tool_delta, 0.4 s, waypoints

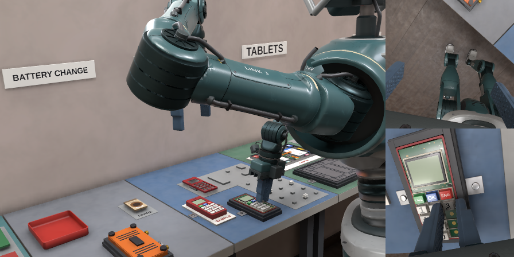R 193 542 1176, -17 98 -4, 79 16 60, 17. L -8 190 809, 1 100 0, 45 -1 89, 110. Base. Camera 1401, -1 26 97, 100 4 0

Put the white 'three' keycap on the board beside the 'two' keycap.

R501500494500500500500 L500500500 B500500500
